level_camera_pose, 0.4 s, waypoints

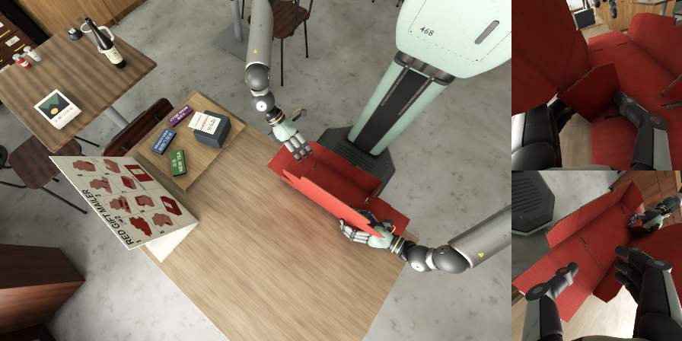R 119 793 384, 57 69 -45, 21 -65 -73, 56, tips 0 -38 145, 23 36 147, 0 36 146, -23 35 146. L 284 869 150, -73 33 59, 68 29 68, 49, tips 0 36 144, 23 -42 147, 0 -31 146, -23 -29 146. Base. Camera 894, -6 93 36, 100 6 0
R530698346557569455521435427056t500500500i500500500m500500500r500500500 L571717288427533559568529568049t500500500i500500500m500500500r500500500 B500500500

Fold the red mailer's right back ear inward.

R523701352569552450478449417056 L571720287426534557567532567048t500499501i500502500m500501500r500501500
